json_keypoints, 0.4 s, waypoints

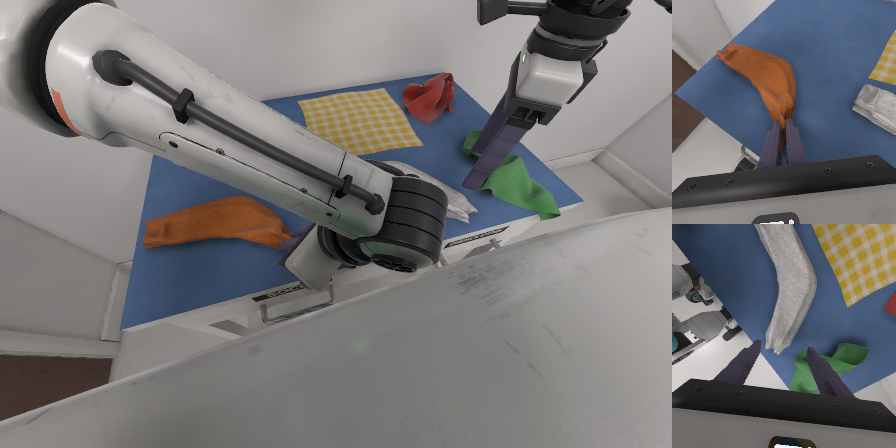R 336 -344 862, 0 0 -100, 71 -71 0, 84. L 336 -9 778, 49 37 -79, 60 -80 0, 9. Base. Head -19 58. Camera 135 -22 1138, 50 -17 -85, -32 -95 0
{"right": {"points": [336.2, -345.0, 982.0, 299.3, -307.8, 862.2, 373.1, -381.2, 861.9]}, "left": {"points": [277.7, -52.8, 872.7, 345.0, -20.1, 777.8, 327.8, 2.7, 777.8]}, "base": [0.0, 0.0, 0.000], "head": [-0.327, 1.014]}

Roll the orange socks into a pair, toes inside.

{"right": {"points": [336.2, -344.8, 982.2, 299.4, -307.6, 862.3, 373.1, -381.0, 862.0]}, "left": {"points": [286.7, -45.1, 891.5, 345.0, -19.5, 788.7, 327.7, 3.5, 788.7]}, "base": [-0.1, 0.0, 0.000]}
